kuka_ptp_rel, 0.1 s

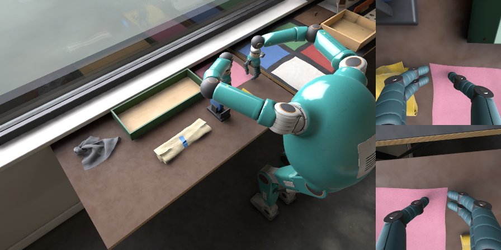R joints 105 51 -78 89 -91 83 61, 552 -117 22, -1 0 -100, -100 0 1, 36, tips 0 -27 146, 12 26 146, -12 26 146. L joints 110 52 -85 90 -86 77 61, 549 112 21, -2 -1 -100, 100 -1 -2, 37, tips 0 27 145, 12 -26 146, -12 -26 146. Torso joints 374. Base. Camera -208 902 1119, 49 -34 -80, -59 -80 -2

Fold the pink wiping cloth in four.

R: PTP_REL {A1 -0.18, A2 -0.12, A3 -0.08, A4 -0.11, A5 -0.16, A6 -0.18, A7 -0.03}
L: PTP_REL {A1 -0.20, A2 -0.12, A3 -0.06, A4 -0.10, A5 -0.17, A6 -0.17, A7 -0.01}
L: GRIP(36.9)
